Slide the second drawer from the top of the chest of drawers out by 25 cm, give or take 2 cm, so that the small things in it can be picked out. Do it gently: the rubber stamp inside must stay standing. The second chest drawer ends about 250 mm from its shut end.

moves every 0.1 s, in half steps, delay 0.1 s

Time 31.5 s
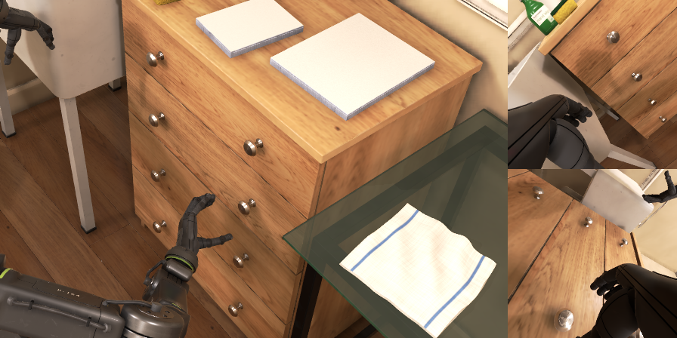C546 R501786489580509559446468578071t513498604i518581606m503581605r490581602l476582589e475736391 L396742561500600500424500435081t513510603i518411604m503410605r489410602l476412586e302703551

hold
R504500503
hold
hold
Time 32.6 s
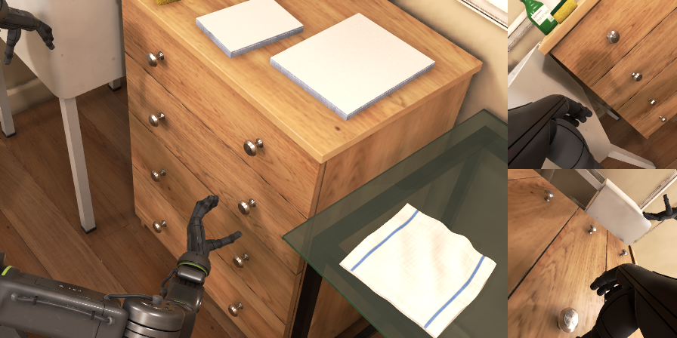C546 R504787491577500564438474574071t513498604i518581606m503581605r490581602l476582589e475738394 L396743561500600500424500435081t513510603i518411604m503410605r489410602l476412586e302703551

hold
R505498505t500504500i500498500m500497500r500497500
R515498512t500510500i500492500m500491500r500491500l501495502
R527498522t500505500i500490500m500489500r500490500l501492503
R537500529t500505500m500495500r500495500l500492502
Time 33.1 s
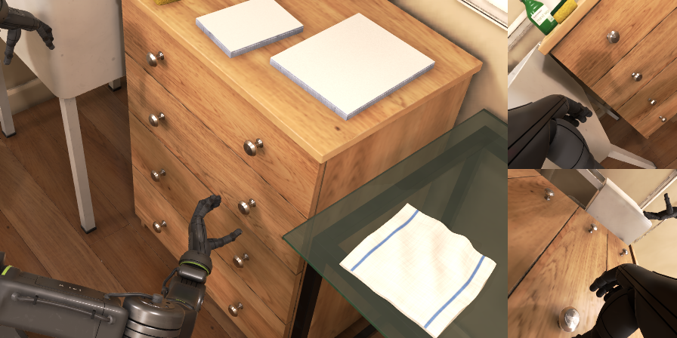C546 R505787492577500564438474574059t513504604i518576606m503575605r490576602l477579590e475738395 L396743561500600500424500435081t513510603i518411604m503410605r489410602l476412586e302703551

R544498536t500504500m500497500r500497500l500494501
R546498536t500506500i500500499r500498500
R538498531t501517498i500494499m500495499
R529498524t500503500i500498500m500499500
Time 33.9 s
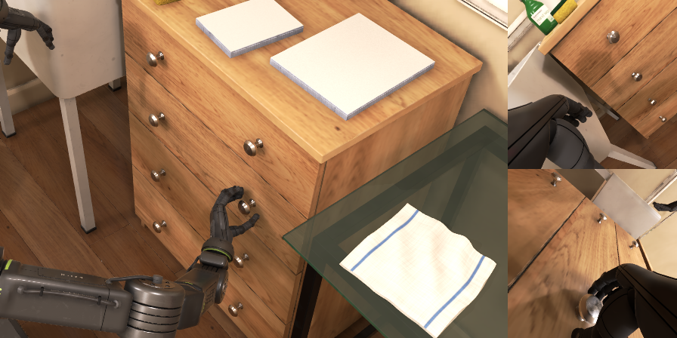C546 R515787500577500564438474574047t513510604i518569605m503570605r490570602l477571592e475740404 L396743561500600500424500435081t513510603i518411604m503410605r489410602l476412586e302703551

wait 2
Rt500506500i500495500m500494500r500494500l500495500
Rt500512500i500489500m500489500r500489500l500489500
Rt500512500i500488500m500488500r500488500l500489500
Rt500511500i500487500m500488500r500488500l500489500
Rt500510500i500493500m500490500r500489500l500490500
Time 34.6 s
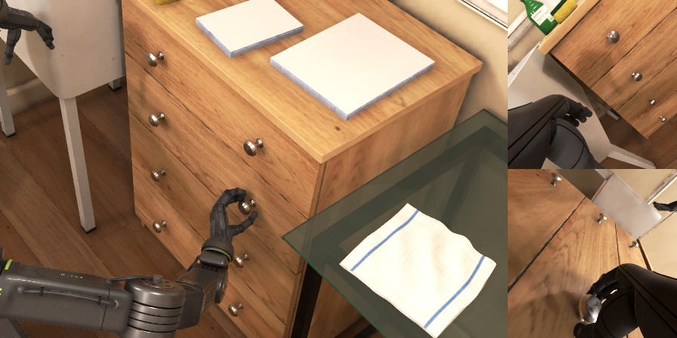C546 R515787500577500564438474574029t513519604i518560606m503560605r490561602l477562592e475740404 L396743561500600500424500435081t513510603i518411604m503410605r489410602l476412586e302703551

Rt501511497i500493498m500499499r500496500l500496500
Rt503524490i499486494m500498497
Rt504534483i499479492m500495496
R494498497t504532485
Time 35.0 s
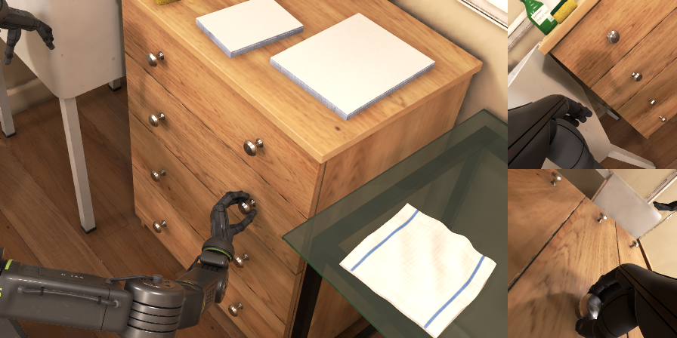C546 R515787500577500564438474574021t513523604i518558605m503555605r490553602l477554592e475740405 L396743561500600500424500435081t513510603i518411604m503410605r489410602l476412586e302703551

R489498494t504531485i499477492m500492497r500497500l500497500
R481498489
R474498484
R467498477m501495499
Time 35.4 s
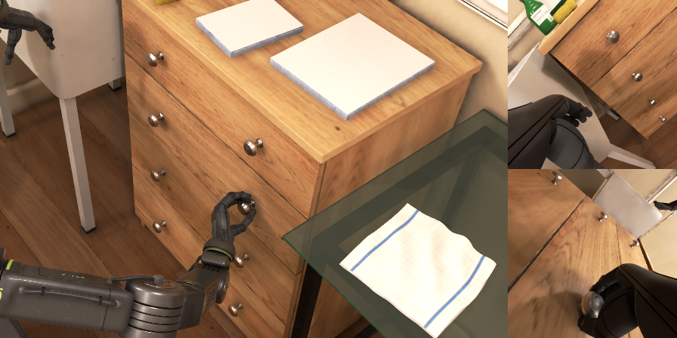C546 R516787500577500564438474574016t513526603i517557605m503552603r490551602l477553592e475740404 L396743561500600500424500435081t513510603i518411604m503410605r489410602l476412586e302703551

R458498468
R448498463
R443498458
R438498453
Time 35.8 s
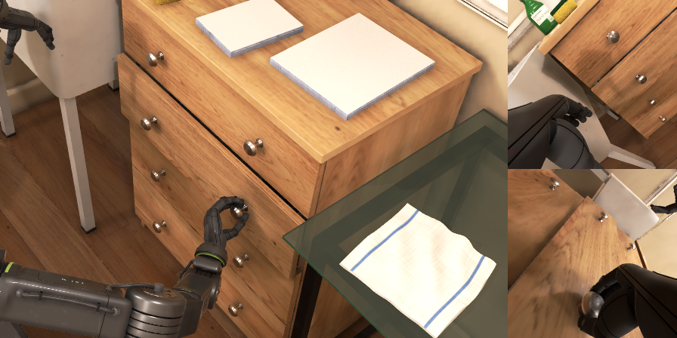C546 R511787496577500564438474574015t513526603i517556605m504551604r490550602l477552592e475739399 L396743561500600500424500435081t513510603i518411604m503410605r489410602l476412586e302704551

R434498449
R428498446
R425498442
R421498439
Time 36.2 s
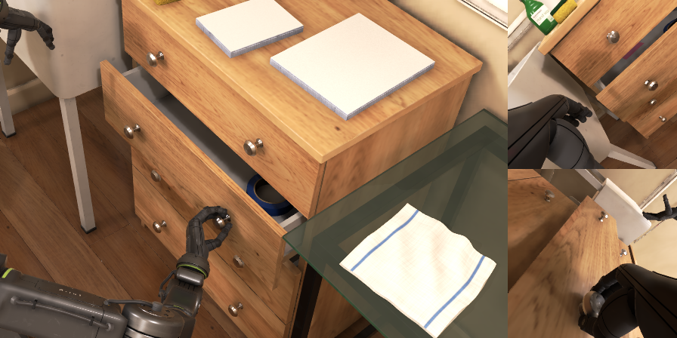C546 R502787488577500564438474574014t513527603i517555605m504550603r490550602l477552592e475738391 L396743561500600500424500435081t513510603i518411604m503410605r489410602l476412586e302703551

R419498439
R417498439
R417498439
R419498439
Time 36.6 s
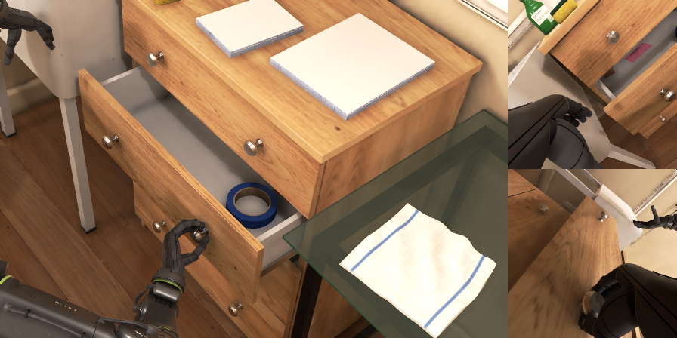C546 R491787479577500564438474574013t513526603i516555605m504550603r490550602l477552592e473738381 L396743561500600500424500435081t513510603i518411604m503410605r489410602l476412586e302703551

R423498441
R427498444m500499499
R430498448e476506450
R436496453e476506452
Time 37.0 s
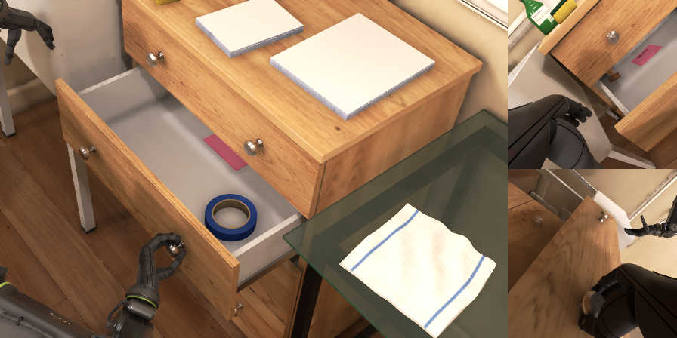C546 R480788470577500564438474574013t513527603i516555605m504550603r490550602l477552592e470738372 L396743561500600500424500435081t513510603i518411604m503410605r489410602l476412586e302703551

R441496458
R448496463
R456498470
R463498477
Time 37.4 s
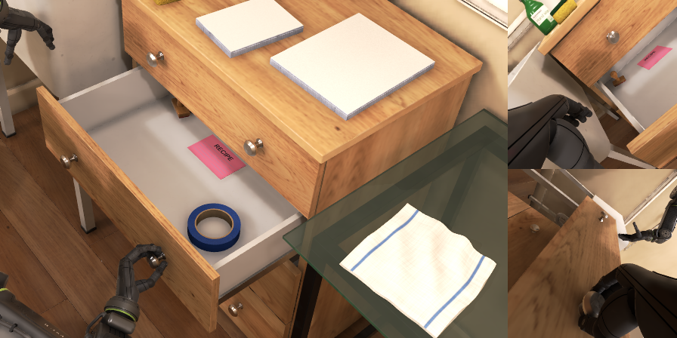C546 R472787463577500564438474574013t513526603i516555604m504550603r490550602l477552592e466739366 L396743561500600500424500435081t513510603i518411604m503410605r489410602l476412586e302703551

R470498482
hold
R485498494
hold
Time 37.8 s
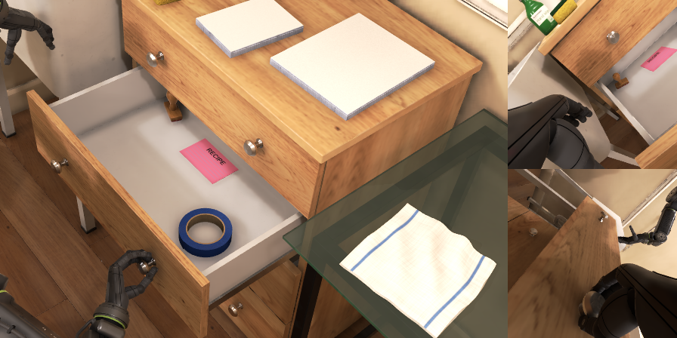C546 R468788460577500564438474574013t513526603i516554604m504550603r490550602l477552592e465739364 L396742561500600500424500435081t513510603i518411604m503410605r489410602l476412586e302703551

hold
R492498501t502523491i500484495m500500501
R494498501t501508498i500494499m500499500
R496496503t500499500i500501500m500501500r500501500l500501500
Ri500501500r500502500l500502500
R498498502t500500499i500502500m500503500r500503500l500503500
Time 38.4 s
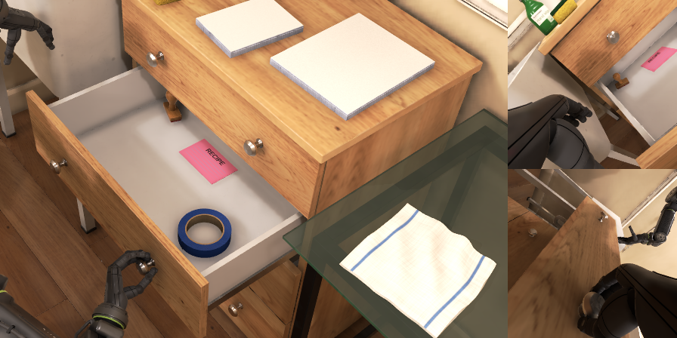C546 R468787460577500564438474574016t512524603i516555605m504550603r490550602l477552592e465739364 L396742561500600500424500435081t513510603i518411604m503410605r489410602l476412586e302703551

R498498500t500500499i500502500m500503500r500503500l500503500
R494498497t500496500i500506500m500507501r500507500l500507500
R491498493t500489501i500512501m500513502r500511500l501512500
R482500485t500481501i501516501m500518502r500515500l500519500
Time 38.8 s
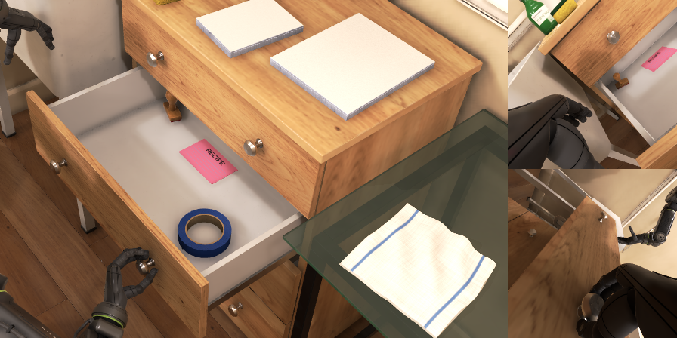C546 R467787460577500564438474574023t512521603i516558605m504554603r490555602l477556592e465739364 L396743561500600500424500435081t513510603i518411604m503410605r489410602l476412586e302703551

R475500477t500480500i501518500m500520501r500519500l500516499
R462500467t500483500i501514500m500519500r500516500l500513497
R453498461t500491500i500510499r500514499l500509496
R451500459i500504500
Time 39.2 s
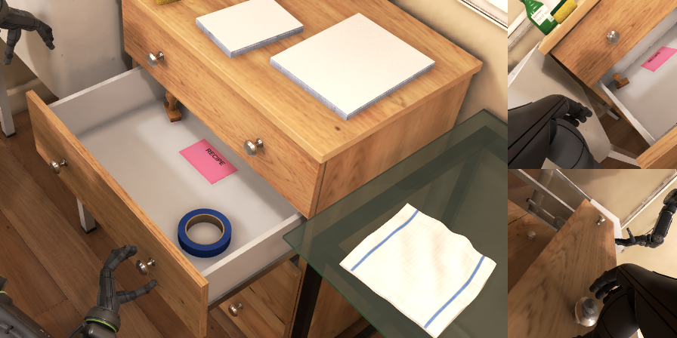C546 R464787457577500564438474574066t512499604i517579606m504577606r490575603l477577591e464739362 L396743561500600500424500435081t513510603i518411604m503410605r489410602l476412586e302703551

R453498461
R462498467
R471498476
R484500486
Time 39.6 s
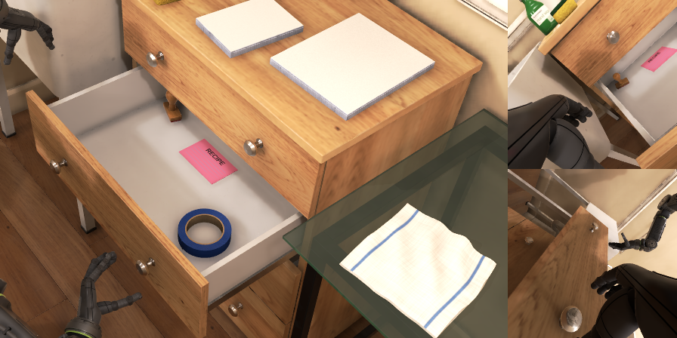C546 R456787451577500564438474574075t512495604i517583606m504583605r489583602l477580590e461738358 L396743561500600500424500435081t513510603i518411604m503410605r489410602l476412586e302703551

R491500493
hold
hold
hold
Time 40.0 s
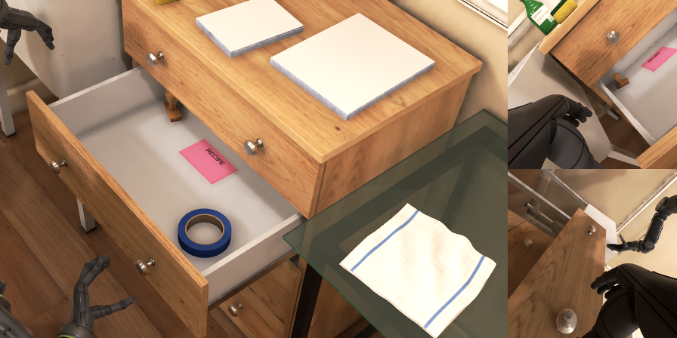C546 R454787449577500564438474574075t512495604i517583606m504583605r489583602l477580590e461738357 L396743561500600500424500435081t513510603i518411604m503410605r489410602l476412586e302703551

hold
hold
hold
hold
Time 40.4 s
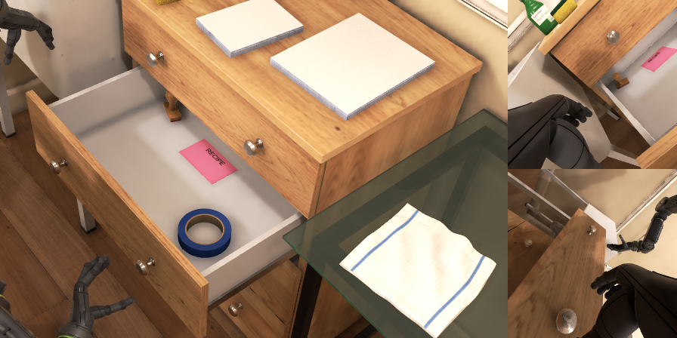C546 R454787449577500564438474574075t512495604i517583606m504583605r489583602l477580590e461738357 L396743561500600500424500435081t513510603i518411604m503410605r489410602l476412586e302703551

hold
hold
hold
hold
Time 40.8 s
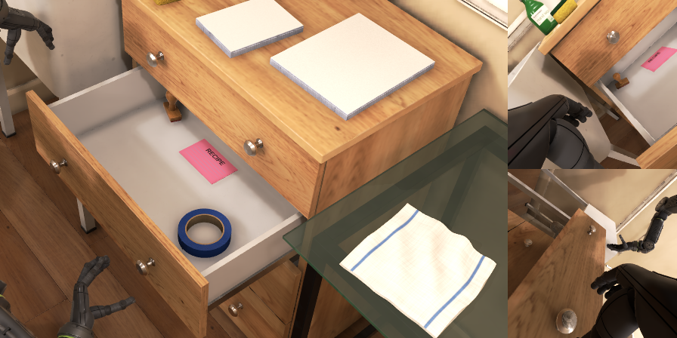C546 R454787449577500564438474574075t512495604i517583606m504583605r489583602l477580590e461738357 L396743561500600500424500435081t513510603i518411604m503410605r489410602l476412586e302703551

done
